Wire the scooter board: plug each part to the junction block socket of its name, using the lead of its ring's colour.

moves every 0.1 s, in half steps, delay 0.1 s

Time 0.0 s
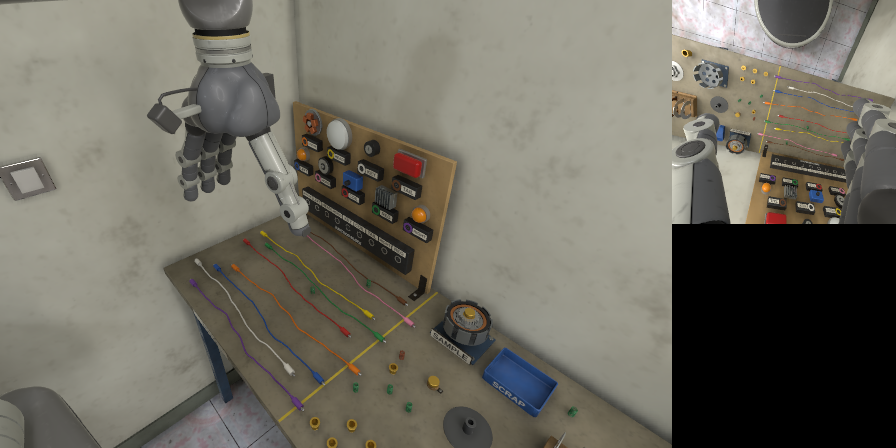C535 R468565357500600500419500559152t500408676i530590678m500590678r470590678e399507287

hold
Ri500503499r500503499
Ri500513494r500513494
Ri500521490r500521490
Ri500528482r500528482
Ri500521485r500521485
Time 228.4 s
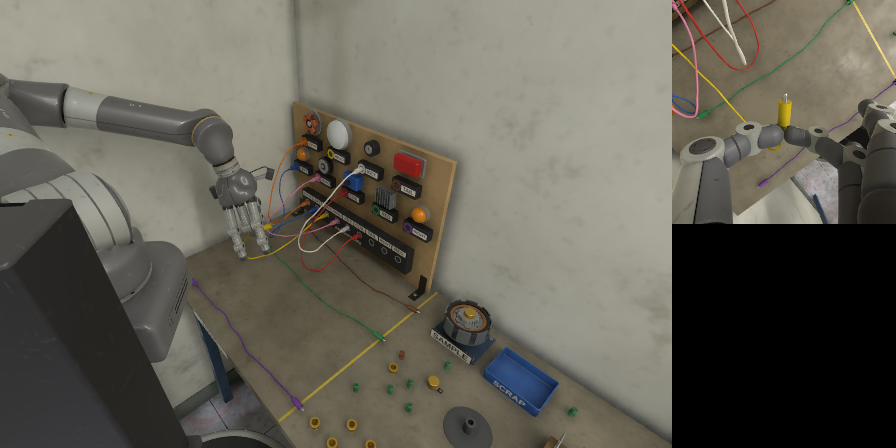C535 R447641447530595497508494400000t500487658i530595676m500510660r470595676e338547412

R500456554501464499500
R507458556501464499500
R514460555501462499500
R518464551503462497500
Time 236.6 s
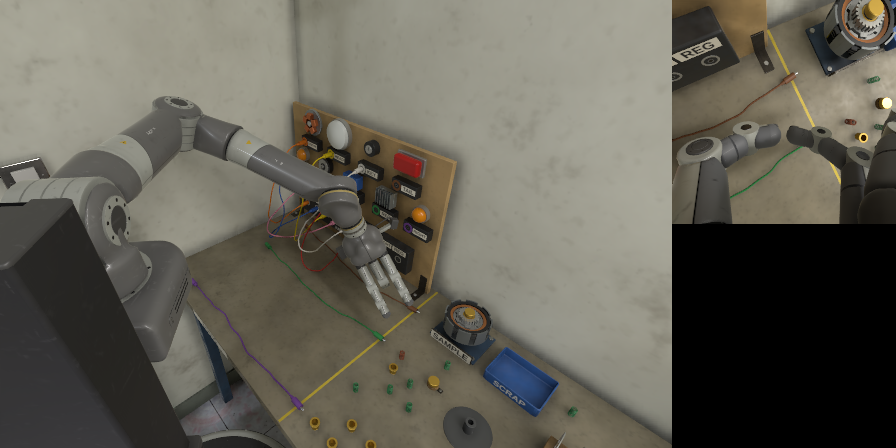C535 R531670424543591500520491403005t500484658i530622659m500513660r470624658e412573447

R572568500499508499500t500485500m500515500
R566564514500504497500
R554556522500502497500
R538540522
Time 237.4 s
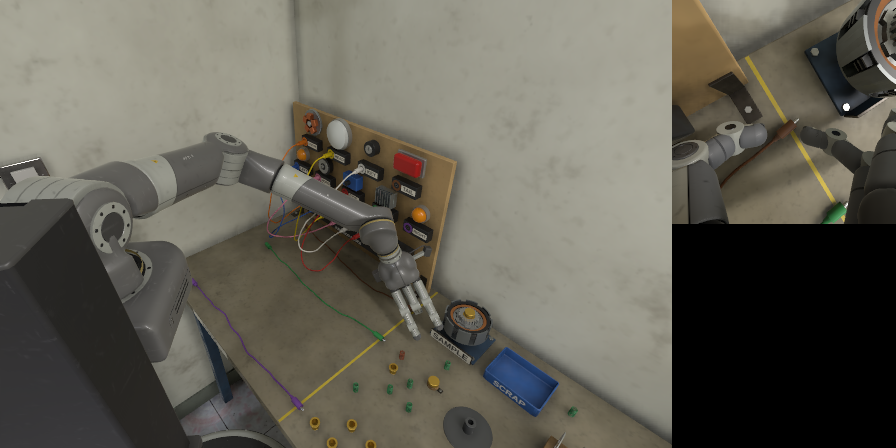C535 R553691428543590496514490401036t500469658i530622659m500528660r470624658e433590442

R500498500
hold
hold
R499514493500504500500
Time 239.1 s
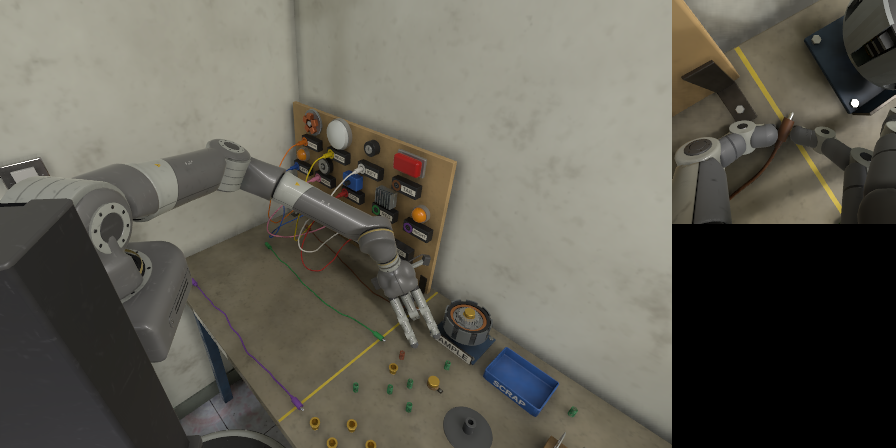C535 R553698426543590496511490401015t500480658i530621660m500517660r470624658e434594441

Rt500506497i500494504m500488494r500491507
Rt500505498i500493506m500491497r500491507
Ri500495504m500496499r500492506
Rt500504499i500496503m500497500r500492506
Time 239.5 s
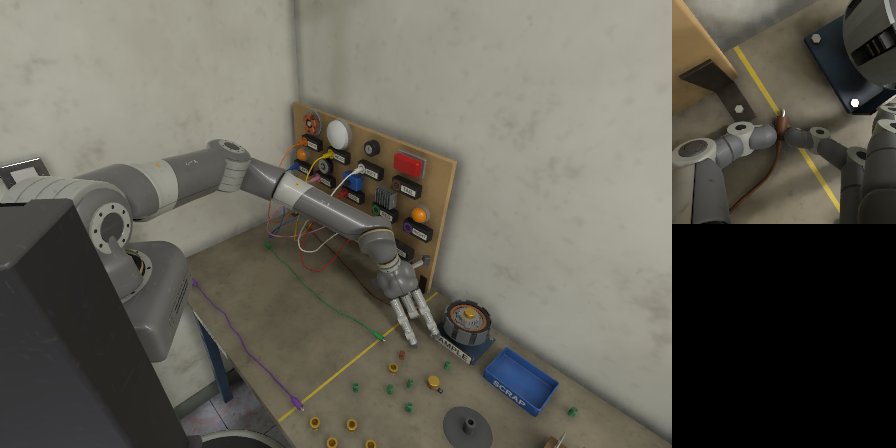C535 R553698426543590495510490401007t500480656i530613667m500510656r470617663e434594440

Ri500496503m500496499r500492505
Rt500505498i500496503m500494497r500492505
Rt500504498r500492505
R500502503t500507498m500491497r500492505
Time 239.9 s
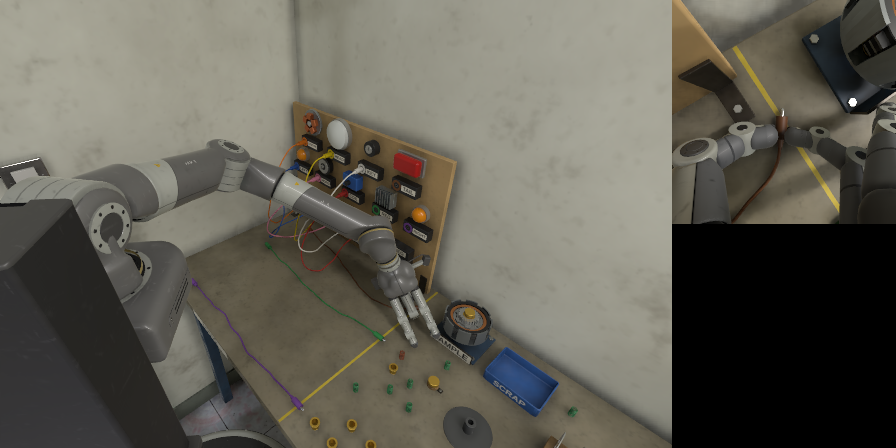C535 R553697425543590495510489401007t500481656i530611668m500511658r470613666e434594441

R490500504r500492505
R480498504503500500500i500497502m500491496r500492505
R473500503503512500500r500492505
R473500500503526500500t500505498m500493497r500492505
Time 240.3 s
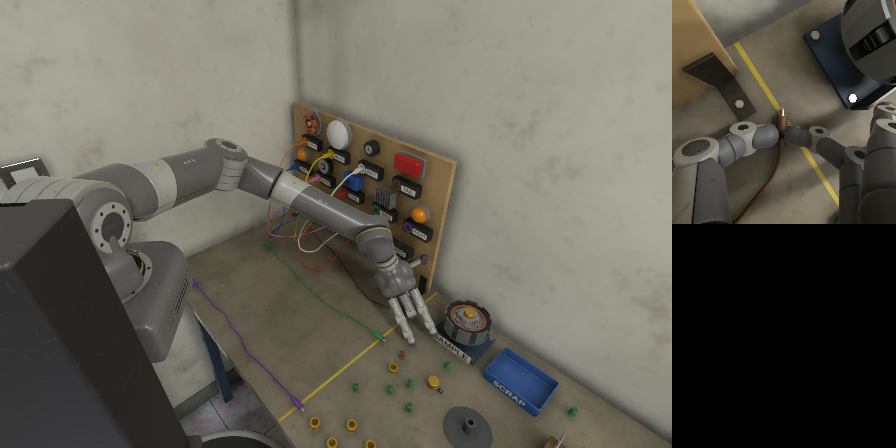C535 R550697426543590494509489401006t500482658i530608670m500511659r470610668e431593442

R473502500503532500500t500503498i500499500m500495497r500492505
R475504498501532501500t500503499i500500499m500496498r500492505
R475506498501528501500t500502499i500501499m500497498r500494503
R477508499503522500500t500501499i500501499m500498499r500498501
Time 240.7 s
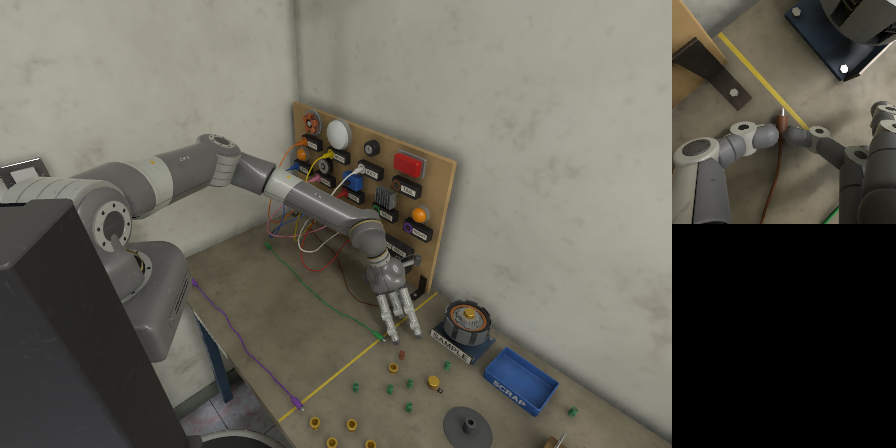C535 R545697425541590486490489401006t500482658i530607671m500511660r470607670e428591443

R486508499504514499500t500501500i500500501m500499500r500499500
Rt500499500m500501500r500501500
Rt500498500m500502500
R499506501t500496500m500504500r500499501
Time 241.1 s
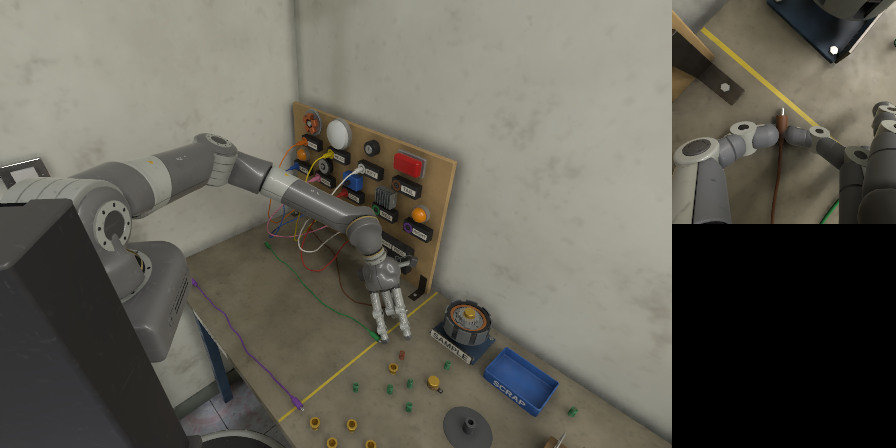C535 R542697425539590481480489403006t500482658i530609670m500511660r470608669e427591443

Rt500495500m500505500
Rt500495500i500506495m500508500r500504497
Rt500497500i500507495m500507500r500511492
Rt500499500i500514489r500513490
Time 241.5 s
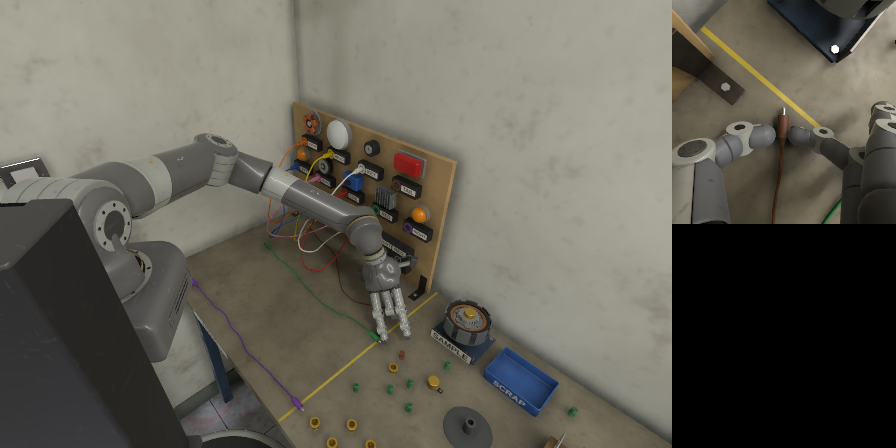C535 R542697425539590482480489403015t500478658i530608670m500516660r470611668e427591443

Rr500513489
R499500499i500510492r500506494
R493490501500500500500r500502498
R488478505
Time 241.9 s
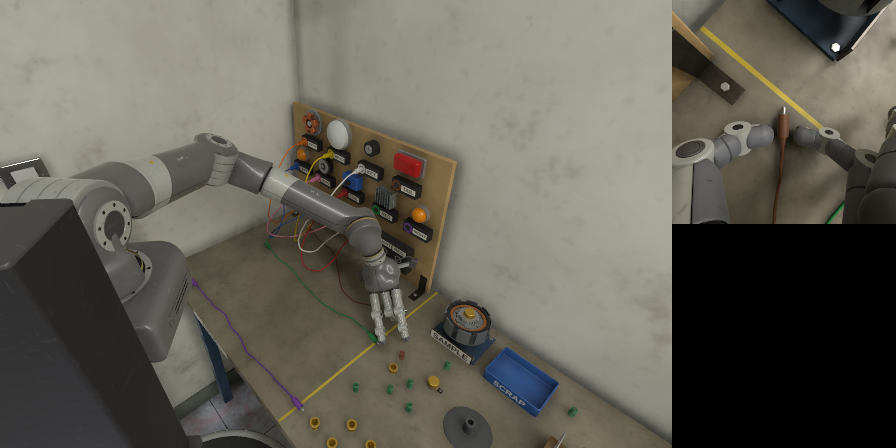C535 R542698425539590483480490403021t500476658i530621660m500521660r470625657e427591443

R488470508i500501499
R490472506e483490505
R493484501e489498502
Re499498501
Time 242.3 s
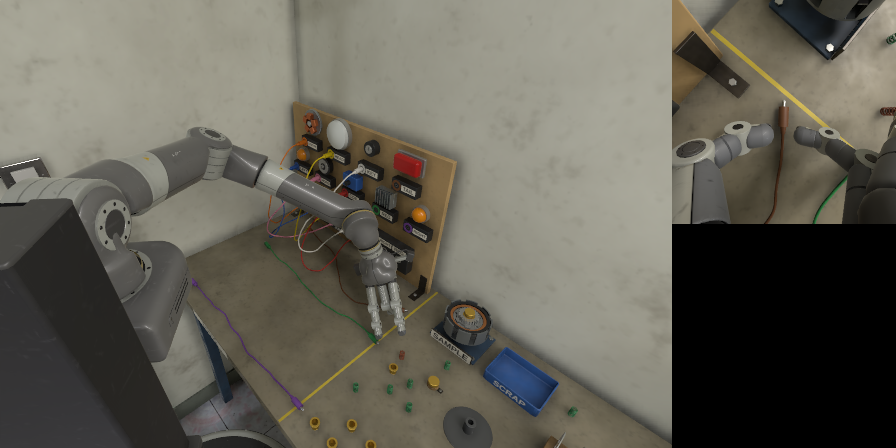C535 R539692426540590483480490403022t500476658i530624658m500521660r470624657e423588444

hold
hold
Rt500504500m500496500
Rt500505500
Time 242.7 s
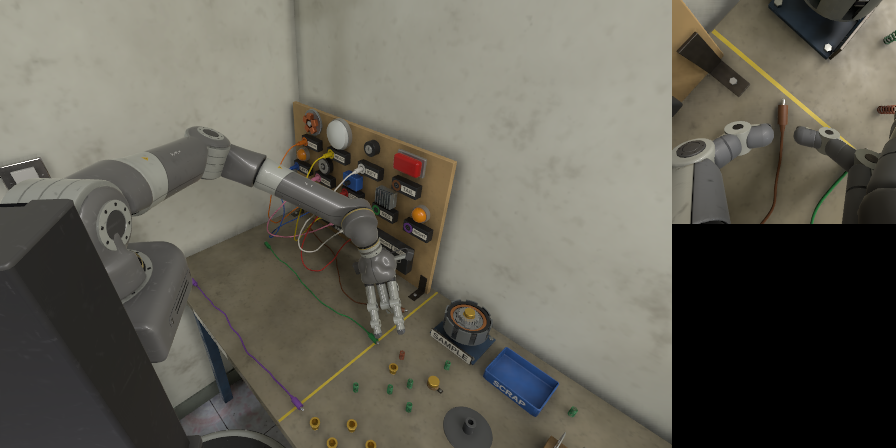C535 R539692426539590482480490403021t500476658i530624657m500521660r470624657e423587444

Rt500505500m500495500
Rt500504500m500495500
Rt500503500
Rt500503500
